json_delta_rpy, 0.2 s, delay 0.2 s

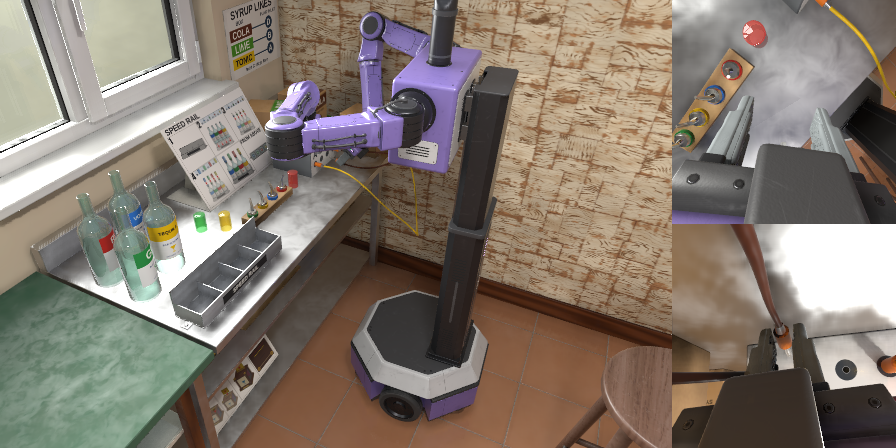R 420 -205 802, 62 -10 -78, 9 99 -5, 20. L 433 59 973, 11 -24 -96, -91 -42 0, 59. Base. Camera -245 1373 1737, 33 -74 -59, -92 -40 -1

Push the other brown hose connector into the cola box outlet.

{}
